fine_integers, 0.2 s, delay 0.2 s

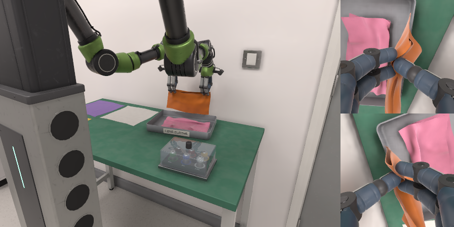R 683 -80 173, 0 0 -100, -100 0 0, 0, tips 0 -4 142, 12 7 144, -12 7 145. L 636 94 172, 0 0 -100, 97 25 0, 0, tips 0 5 142, 12 -9 145, -12 -8 145. Base. Camera -346 -539 469, 78 52 -35, 55 -83 0
68303,-8047,17279,22239,-22137,4,0,0,-442,14157,1152,656,14393,-1152,694,14467,63607,9395,17203,-19182,-24853,-15,0,0,453,14166,1152,-865,14473,-1151,-762,14460,0,0,0

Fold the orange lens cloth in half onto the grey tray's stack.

67510,-8459,15086,22233,-22140,10,0,0,1151,13255,1151,-584,13822,-1152,-727,13758,62890,9042,15013,-19189,-24862,1,0,0,-1105,13327,1152,531,13839,-1151,710,13752,3,-4,-5
